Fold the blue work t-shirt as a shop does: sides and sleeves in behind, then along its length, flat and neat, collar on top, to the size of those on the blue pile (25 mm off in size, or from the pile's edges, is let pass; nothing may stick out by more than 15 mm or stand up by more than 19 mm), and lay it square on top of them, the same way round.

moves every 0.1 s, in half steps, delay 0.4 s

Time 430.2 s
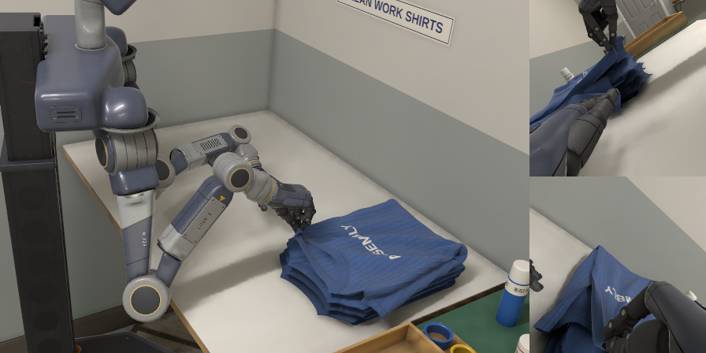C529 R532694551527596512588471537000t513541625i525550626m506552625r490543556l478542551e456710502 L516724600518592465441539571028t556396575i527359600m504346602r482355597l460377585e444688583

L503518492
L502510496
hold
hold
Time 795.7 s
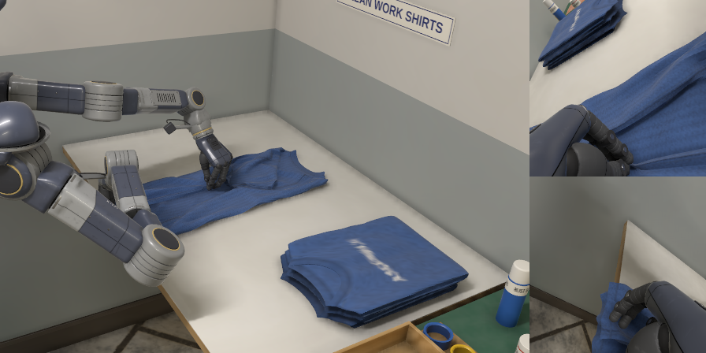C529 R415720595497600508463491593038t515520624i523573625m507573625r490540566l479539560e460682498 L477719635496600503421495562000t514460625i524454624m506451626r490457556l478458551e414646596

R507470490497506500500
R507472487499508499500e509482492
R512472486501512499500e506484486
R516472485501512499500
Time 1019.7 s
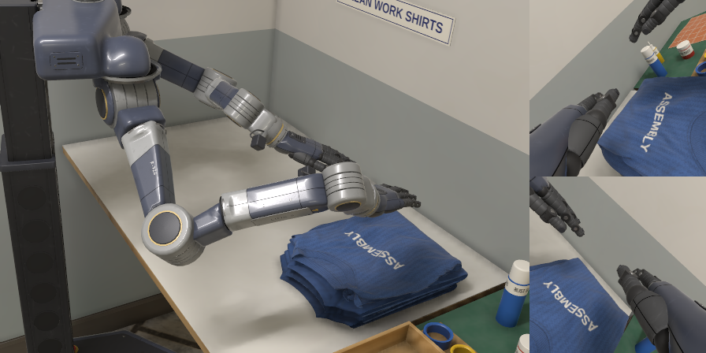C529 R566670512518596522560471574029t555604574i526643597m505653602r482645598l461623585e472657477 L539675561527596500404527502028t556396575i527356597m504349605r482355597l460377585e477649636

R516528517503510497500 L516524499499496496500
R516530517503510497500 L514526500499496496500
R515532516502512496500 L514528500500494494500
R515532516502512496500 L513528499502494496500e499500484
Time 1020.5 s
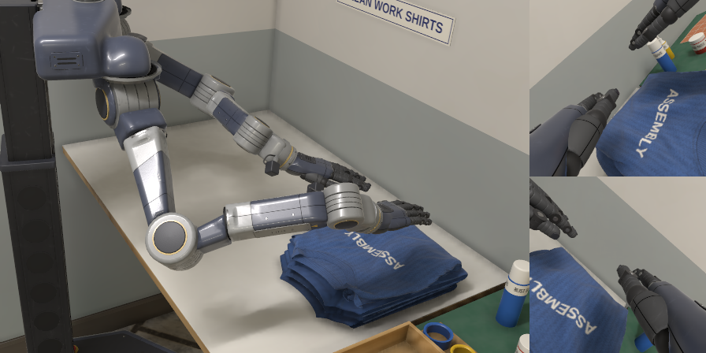C529 R575683519525594522570467563029t555604574i526643597m505653602r482645598l461623585e472664483 L548687561532595502406532495028t556396575i527356597m504349605r482355597l460377585e475653632

R512534513502508496500 L510530502502496496500
R512534513502506496500e502510514 L510530499502496496500
R514534512502508496500e504510513 L510530499500494494500
R514534512502508496500 L508530500499494496500
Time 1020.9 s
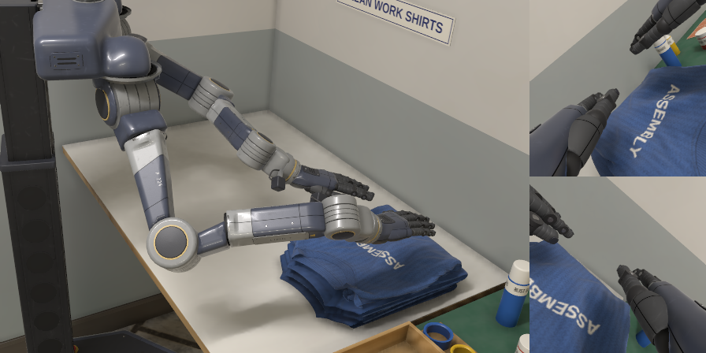C529 R578691522528593522574464557029t555604574i526643597m505653602r482645598l461623585e471668487 L551693560535594503407535490028t556396575i527356597m504349605r482355597l460377585e475653628

R511534512502508496500 L507532502499496496500
R510532510502506496500 L506530500502496496500
R507532507502506496500 L504530502502496496500
R504532507503506497500 L501528501499496496500
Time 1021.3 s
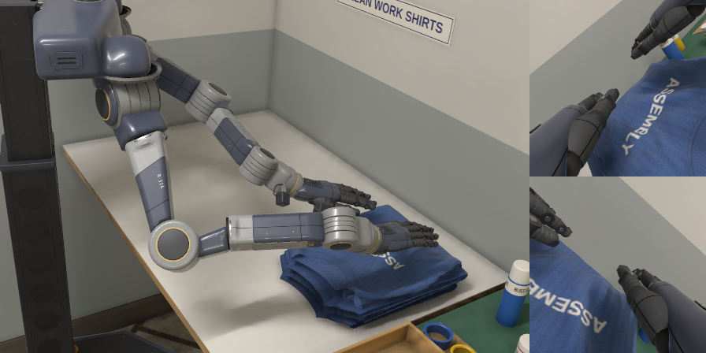C529 R582698525532592521577462552029t555604574i526643597m505653602r482645598l461623585e471671490 L554700560538592506408538487028t556396575i527356597m504349605r482355597l460377585e473655624

R501530504503506497500 L499528501500496497500
R499528501 L499526501
R499526501499502499500 L497526500
R497526503 L496524501499500499500
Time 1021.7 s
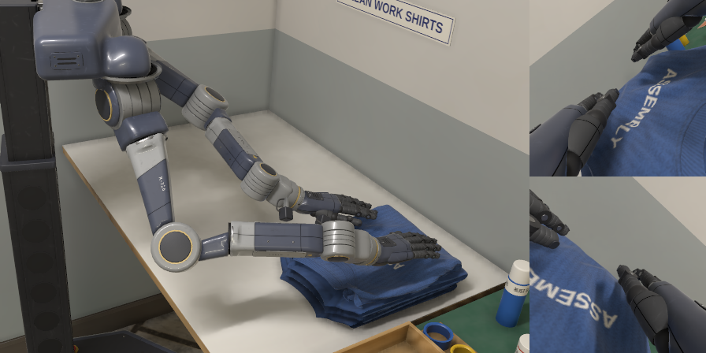C529 R585706527535591521578459547029t555604574i526643597m505653602r482645598l461623585e471675494 L556707560540591507410541484028t556396575i527356597m504349605r482355597l460377585e472656619

R497524503 L496522501
R497522500 L497522503
R497520500 L499518501
R496514501 L499514501
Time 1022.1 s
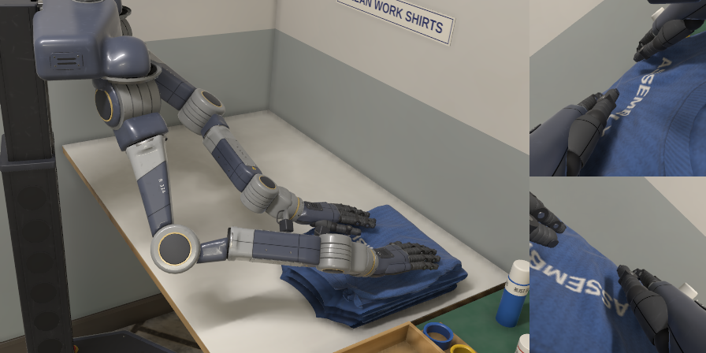C529 R585713527537591521579458544029t555604574i526643597m505653602r482645598l461623585e470677497 L556714560541591508411542483028t556396575i527356597m504349605r482355597l460377585e470658616

R497506503
Lm500497496
R497500503 L496498504m500496495
R496500504m499499501 L494500505m500496494
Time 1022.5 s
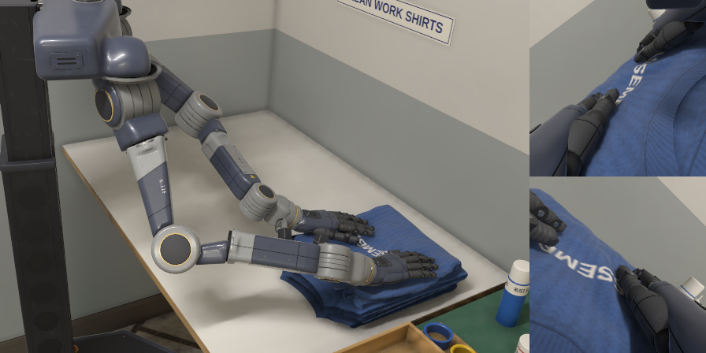C529 R585719527537591521579458544030t555604574i526644596m505654602r482645598l461623585e470679499 L556719560541591508411542483028t556396575i527356597m504349605r482355597l460377585e468659613

R494500505i501499501r500499500e500496494 L494500505m500496494
R494498505i501499502 L496498507m500497494
R497498506 L496498507m500497494
R496498507 L494498505m500497494
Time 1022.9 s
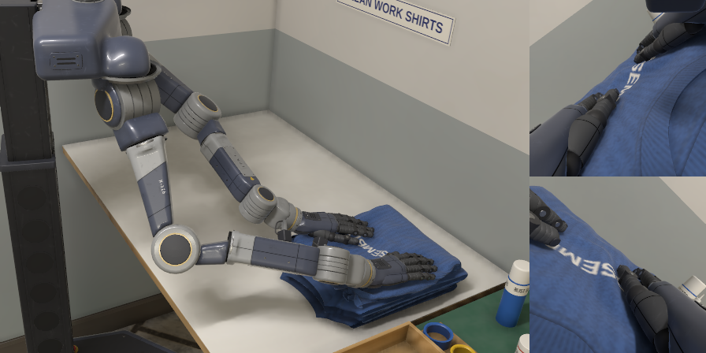C529 R585719527537591521579458544030t555604574i526644596m505654601r482645597l461623585e470679499 L556720560542591508411542482029t556396575i527356597m504348604r482355597l460377585e468659613

R494498505m501499501 L496498504m500498497
R494500505 L494498505m500499498
R494500505 L494500505
R494498505 L496500507m500499498r500501500
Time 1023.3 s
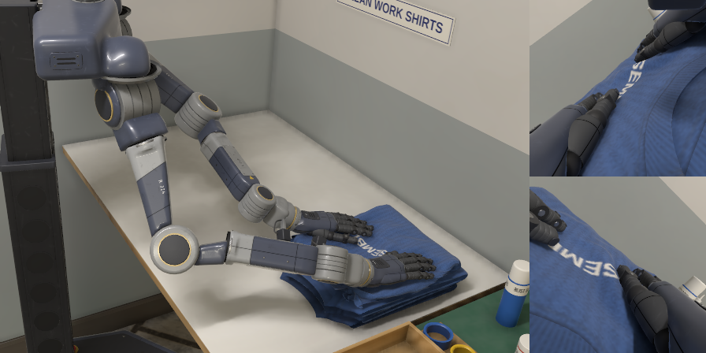C529 R585719528537591521579458544030t555604574i526644596m504653601r482645597l461623585e470678499 L556720561541591508411542482030t556396575i527356597m504346602r482355597l460377585e468660615

R494498505 L496498507
hold
R496498507i501498501 L494498505m500498497r499500500
Rm501500501 L494498505
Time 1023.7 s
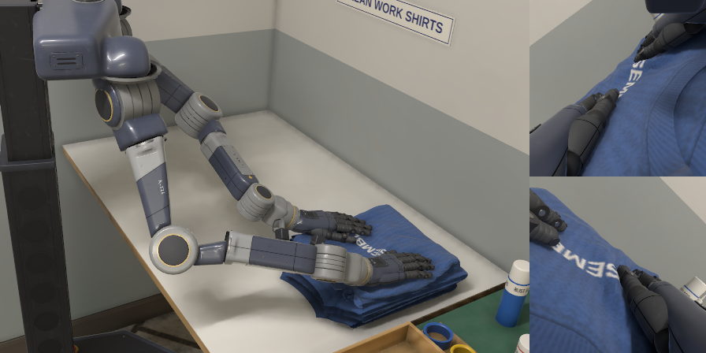C529 R584720529537591521579458544030t555604574i526644597m504653602r482645597l461623585e469679499 L555720562541591508411542483029t556396575i527356597m504347603r483355597l460377585e468660616

R494500505 L494498505m500497495e506494503
Lm500497494
R496498504i501500501 L498498504m499497494
R497498503 Lm499497493
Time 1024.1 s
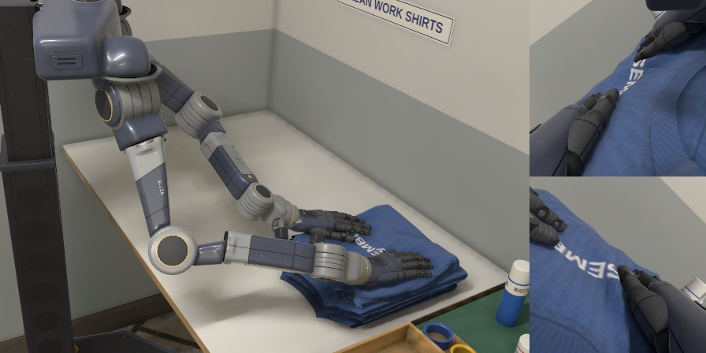C529 R584719530537591521579458544029t555604574i527643597m504653602r482645597l461623585e468679499 L555720562541591508411542483029t556396575i527356597m505348604r483355597l460377585e468661618

Ri501500501 Lm500497494
Lm500498497
Lm500501502
R499490501m500499500 L496490501m500503504
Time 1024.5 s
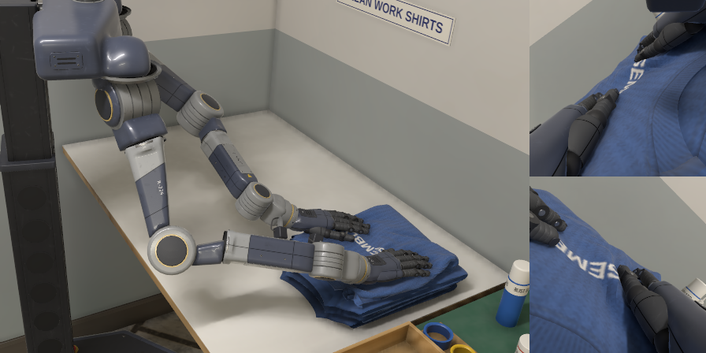C529 R583719530537591521579458544029t555604574i527643597m505654602r482644597l460623585e468679499 L554720563541591508411542483029t556396575i527356597m505347603r482355597l460377585e469660619

R499482501i500499500 L496480501m500503504r499500501
R497474503 L499474501
R496468501m500501499 L499470501r500500501
R497466500i499501499 L499468501r501500499
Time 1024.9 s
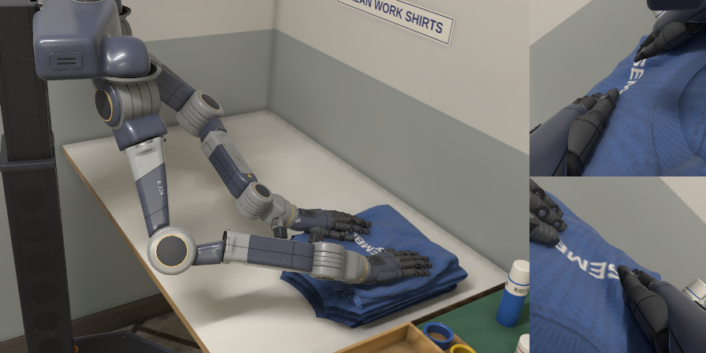C529 R583719530537591521579458544030t555604574i527644597m505654602r482645597l460623585e468679499 L554720563541591508411542483031t556396575i527356597m504344598r482355597l460377585e469660619

R499464499500498500500 L496466501r501498498
R497460497500496500500 L496462501501502501500
R496458493499496501500 L496460501r500499498
R495458494499496501500e509480478 L493460501499502501500r500498498
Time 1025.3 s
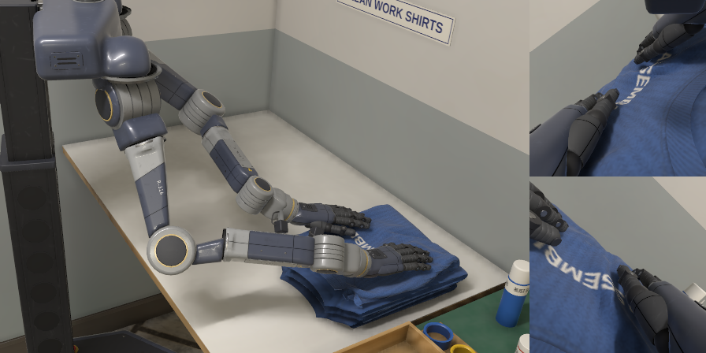C529 R583715531537591521579458544029t555604574i527642597m505653602r482644597l460623585e468679498 L554715563541591508411542482030t556396575i527356597m504347602r482355598l460377585e470659621

R493458496499494501500 L491462503500502503500
R492458494497492503500 L491462503500504503500r500499498
R490460493498490504500 L492462500498506504500r500498498
R489458491498488504500 L490462501500506506500
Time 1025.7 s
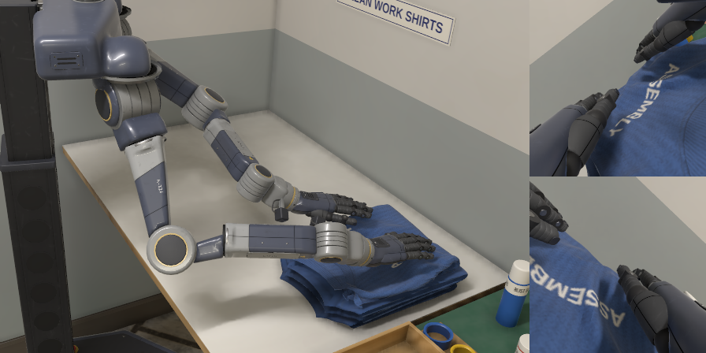C529 R583707530536591521578459546030t555604574i527643597m505654602r482644597l460623585e469677496 L554707563541591508411542483029t556396575i527356597m504347602r483355598l460377585e472658624

R486456491497488503500 L489460502501506504500r500499498e512482516
R486456488497488503500 L486460500498506504500r499498498
R485456487497488503500 L484462501500506506500
R483458485497488503500 L484462501500508506500
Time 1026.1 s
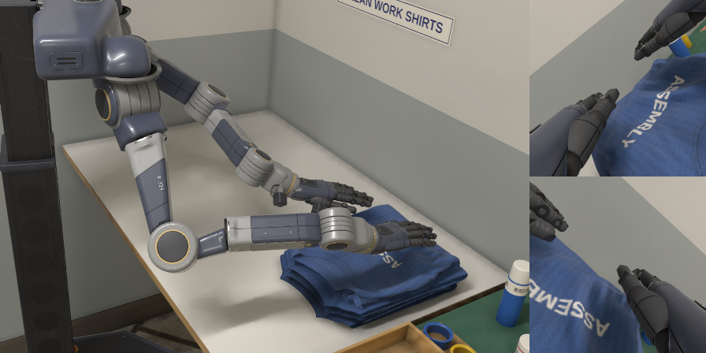C529 R582698528533592521576461551030t555604574i526643597m505654602r482644597l460623585e470672491 L552699563539592506409539486029t556396575i527356597m504347602r483356599l460377585e473656628

R481458485497488503500 L484464501498508504500
R479458484497488503500 L482464501498506504500
R478460482497488503500e505472479 L480464502501506504500
R477462481498490504500 L479466501501506504500
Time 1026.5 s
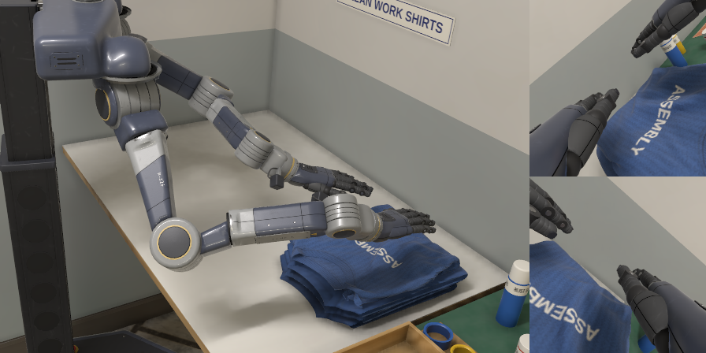C529 R579689525529593522572464559030t555604574i526643597m505654602r482644597l460623585e472668487 L550691563535593504407536490029t556396575i527356597m504347602r482355598l460377585e475653631

R475464479498490504500 L477470499500506506500
R475464479497488503500 L479472501500506506500
R475466479497488503500 L479472501500506503500
R475468479497490503500 L479472501500506503500
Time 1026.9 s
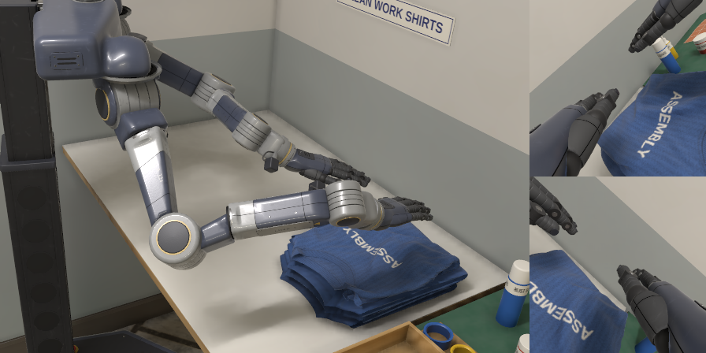C529 R575681521525594523567466566030t555604574i526643597m505654602r482644597l460623585e473663483 L546684563532595502406532495029t556396575i527356597m504347602r482355597l460377585e476652634

R474470481497492503500 L477474499498506504500
R475470479497492503500 L479478501498504504500
R475474479498490504500 L479482501501504504500e505488506
R477476481498492504500 L479482501501504504500
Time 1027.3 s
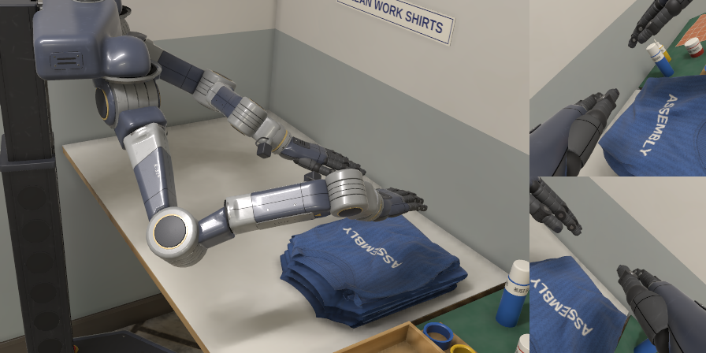C529 R570673516521595523562469572030t555604574i526643597m505654602r482644597l460623585e473659479 L542678562529596501404529499029t556396575i527356597m504347602r482355597l460377585e477650636

R478478482499492501500 L480484502500504503500
R479480484499494501500 L482486501500504503500
R481484488499494501500e496484490 L483488499500504503500
R486490494499496501500 L489492500
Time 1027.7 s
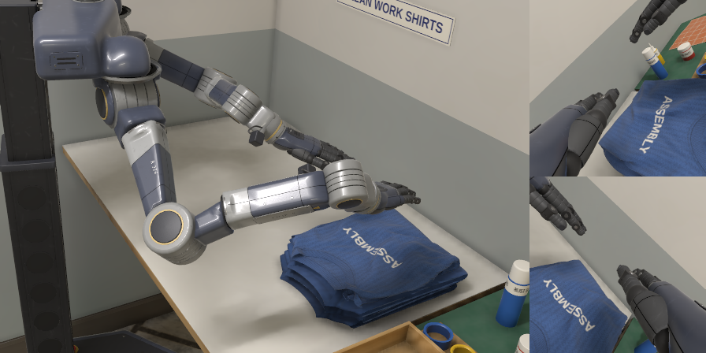C529 R565668512517596522558472577030t555604574i526643597m505654602r482644597l460623585e473655476 L538673562527596499404527503029t556396575i527356597m504347602r482355597l460377585e477649638

L494496503
hold
R499498501
hold
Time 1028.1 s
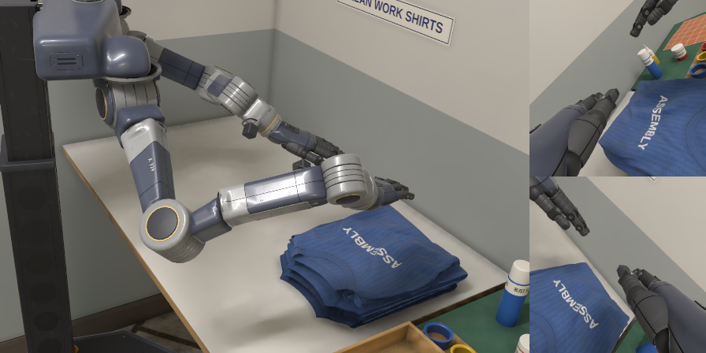C529 R561664508515596522554473580030t555604574i526643597m505654602r482644597l460623585e472652474 L534670562524597499403524506029t556396575i527356597m504347602r482355597l460377585e478648639

Lt507505502i499504504m500501501
Lt522527516i498514513m500510509r501504504l500501501
Lt518557535i496526522m500524518r502512511l503505506
Lt489582545i496528520m500533518r504525518l507511512
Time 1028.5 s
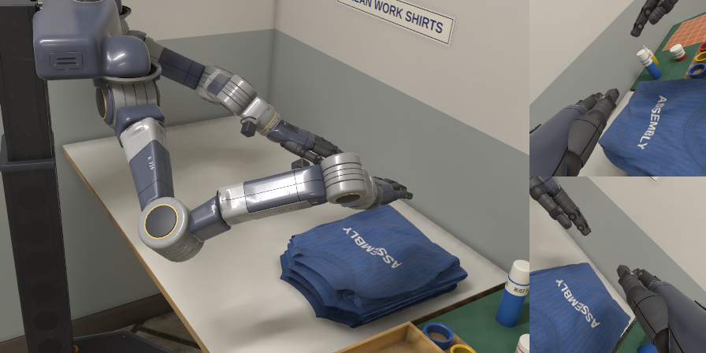C529 R560663507514597522554474580030t555604574i526643597m505654602r482644597l460623585e471651474 L534670562524597499403524506029t556396575i527356597m504347602r482355597l460377585e478648639

Lt443592535i497520513m500534514r504530517l509513513
Lt447563517i498515507r503524511l509513511
Lt461535501m500513503r502513504
Lt486513497r501505501l503505503
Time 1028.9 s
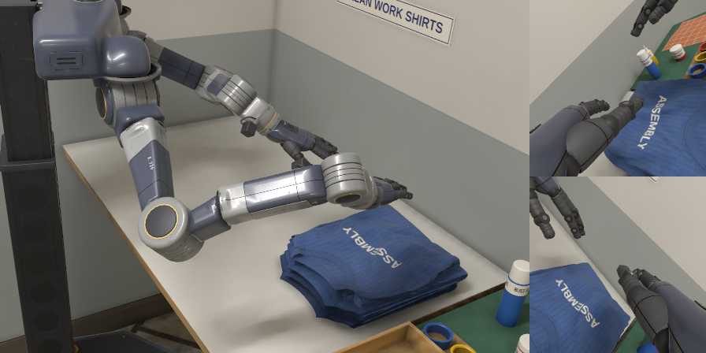C529 R560663507514597522554474580030t555604574i526643597m505654602r482644597l460623585e471651474 L534670562524597499403524506048t577432598i524374613m504363615r484364608l462380588e478648639

Lt492505498
L498500510500504500500
L499502520500508500500
L499504528500510500500t499501500
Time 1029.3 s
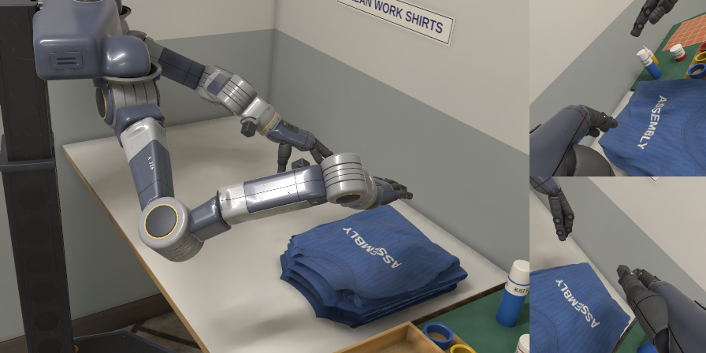C529 R560663507514597522554474580030t555604574i526643597m505654602r482644597l460623585e471651474 L534670562524597499403524506096t521509624i521396625m504392625r487392621l471396602e478648639

L499506534500510503500
L500508535500512503500
L502508537500512500500
L500510538501514501500
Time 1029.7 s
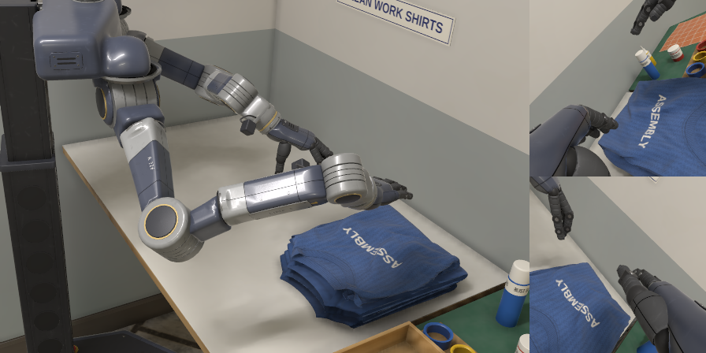C529 R560663507514597522554474580030t555604574i526643597m505654602r482644597l460623585e471651474 L534670564524597498403524510096t515512623i521397625m504393625r488393621l473399604e477648641

L502512540501514501500e484506545
L503514541500516503500
L503514541500516503500
L504516543501516501500
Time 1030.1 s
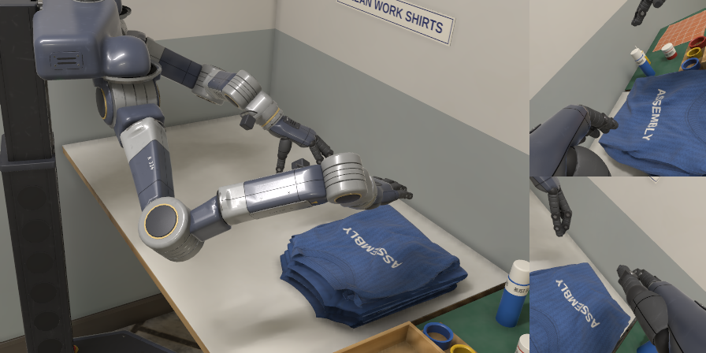C529 R560663507514597522554474580030t555604574i526643597m505654602r482644597l460623585e471651474 L534672572523597496404523519096t515512623i521397625m504393625r488393621l473399604e474651650

L506518541501518501500
L507520540499518501500
L509522538499518501500
L509524536500518503500
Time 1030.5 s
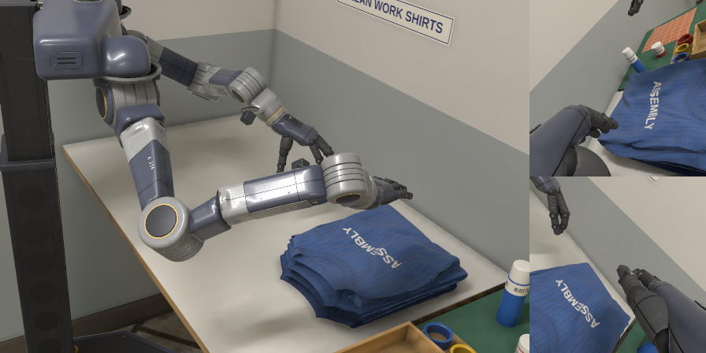C529 R560663507514597522554474580030t555604574i526643597m505654602r482644597l460623585e471651474 L535676581520598494407521530096t515512623i521397625m504393625r488393621l473399604e470653660

L510524534501518501500e486496526
L513524532501518501500
L515526530500518503500
L516526526500518503500
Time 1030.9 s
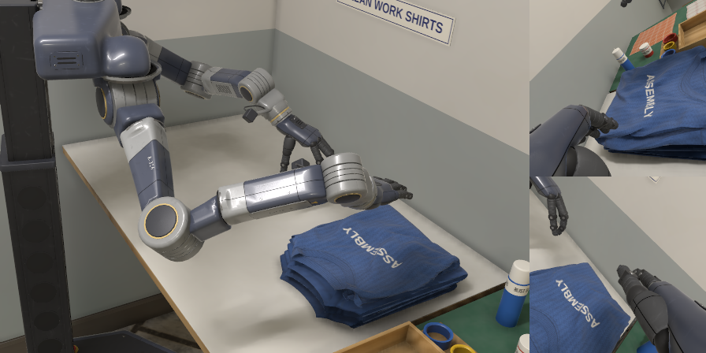C529 R560663507514597522554474580030t555604574i526643597m505654602r482644597l460623585e471651474 L537680589518598492412520543096t515512623i521397625m504393625r488393621l473399604e464656668

L516526523500518500500
L515528522499518499500
L514530520499518499500
L515532519499516499500
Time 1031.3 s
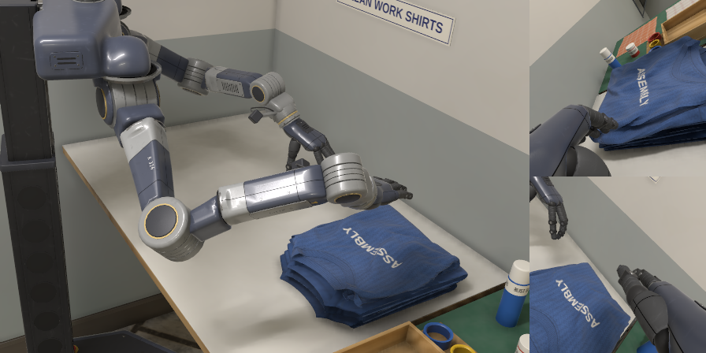C529 R560663507514597522554474580030t555604574i526643597m505654602r482644597l460623585e471651474 L541686595515598490418518555096t515512623i521397625m504393625r488393621l473399604e461655673

L515532519499516499500
L512532516499516499500
L512532516499516499500
L511534514499514499500
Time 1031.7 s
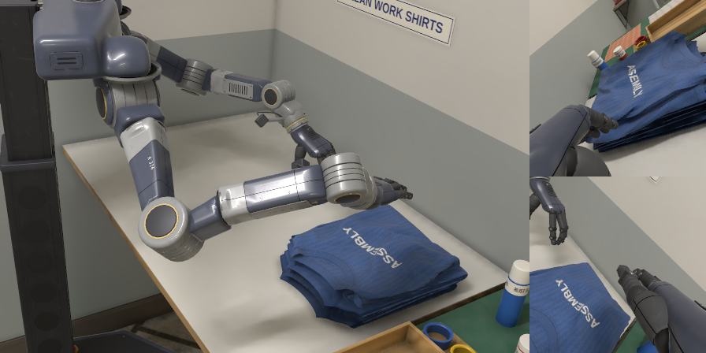C529 R560663507514597522554474580030t555604574i526643597m505654602r482644597l460623585e471651474 L544693600513598488427518566096t515512623i521397625m504393625r488393621l473399604e460656674

L510532513499512499500
L508530512500512497500
L508526512500512497500
L507524510499510499500e509500486
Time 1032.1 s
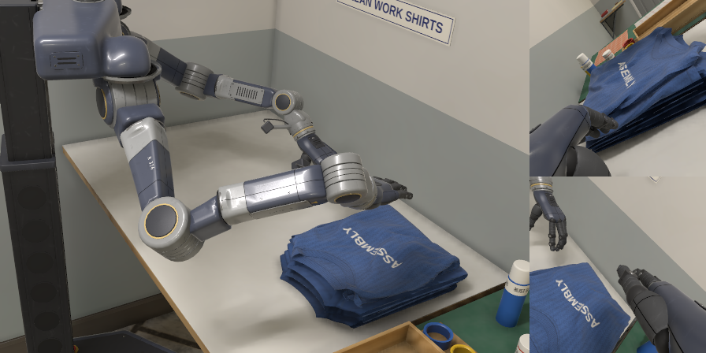C529 R560663507514597522554474580030t555604574i526643597m505654602r482644597l460623585e471651474 L548701603512598485435519574096t515512623i521397625m504393625r488393621l473399604e460658672

L505522509500508500500
L503514506500506500500
hold
hold
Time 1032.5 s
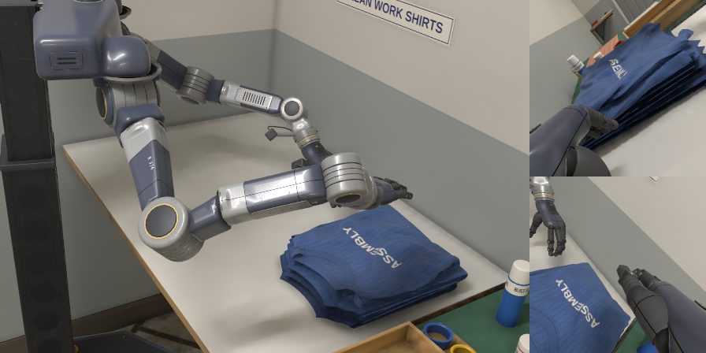C529 R560663507514597522554474580030t555604574i526643597m505654602r482644597l460623585e471651474 L550707605512598483442521579096t515512623i521397625m504393625r488393621l473399604e461660669

hold
L499500501
L500502500
L501504499
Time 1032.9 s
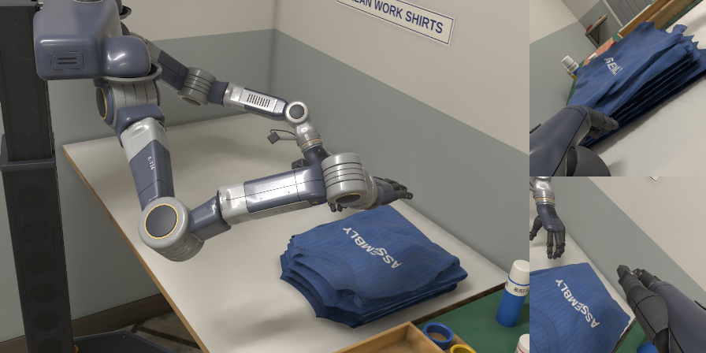C529 R560663507514597522554474580030t555604574i526643597m505654602r482644597l460623585e471651474 L551710606511598483445521581096t515512623i521397625m504393625r488393621l473399604e462660667

L500504497
L500504497500502500500
L502504496
L503504497
L503504497
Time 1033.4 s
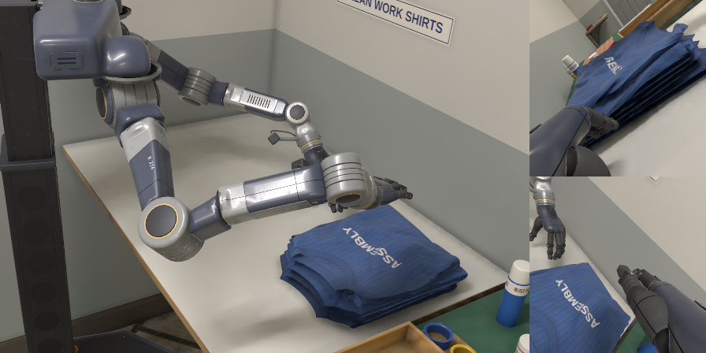C529 R560663507514597522554474580030t555604574i526643597m505654602r482644597l460623585e471651474 L552711606511598483445521581096t515512623i521397625m504393625r488393621l473399604e462660666

L502504496499502499500
L502502496
L502504496500502500500
L503502494
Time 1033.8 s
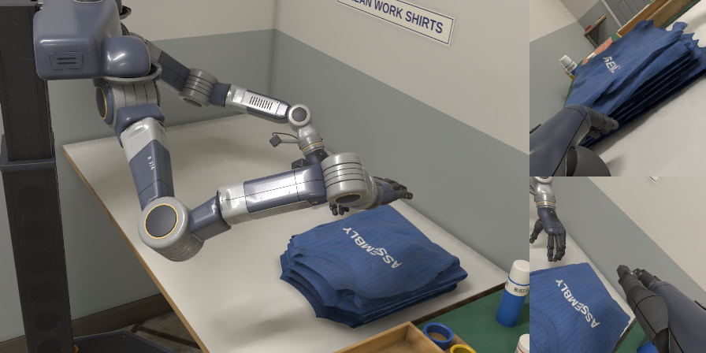C529 R560663507514597522554474580030t555604574i526643597m505654602r482644597l460623585e471651474 L552712605511598483446520581096t515512623i521397625m504393625r488393621l473399604e463660664

L504502493
L504500493501502499500
L503498494
L503498494
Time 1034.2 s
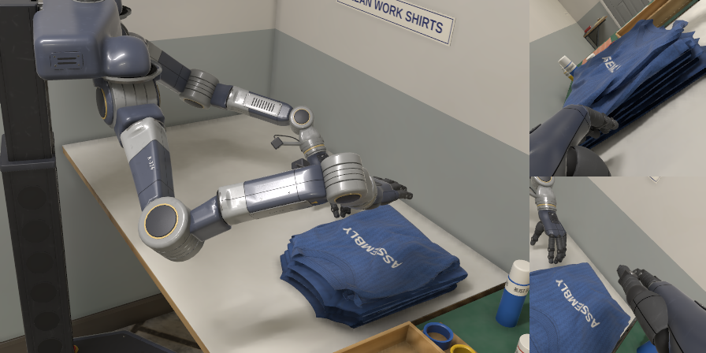C529 R560663507514597522554474580030t555604574i526643597m505654602r482644597l460623585e471651474 L554713604511598482447521582096t515512623i521397625m504393625r488393621l473399604e464660662

L504498493
L504498493
L503496492
L502498493
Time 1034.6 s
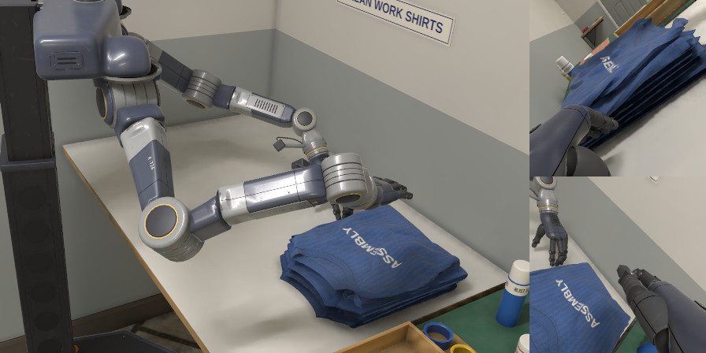C529 R560663507514597522554474580030t555604574i526643597m505654602r482644597l460623585e471651474 L555714602511598483448520583096t515512623i521397625m504393625r488393621l473399604e466659660

L502498493
L502496493
L502496493
L502496493
